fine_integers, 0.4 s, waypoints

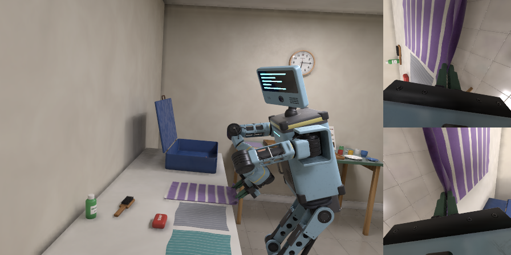R 349 -81 25, 73 1 -68, 68 1 73, 4. L 344 74 24, 73 2 -69, -69 -1 -73, 5. Base. Camera 516 1604 662, 8 -98 -16, -99 -9 6
34921,-8051,2536,17271,17465,7592,436,34443,7375,2392,-17548,17198,-7419,455,0,0,0

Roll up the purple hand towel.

33447,-8099,2674,18719,19036,5730,38,32994,7399,2525,-19084,18686,-5606,0,14,8,0
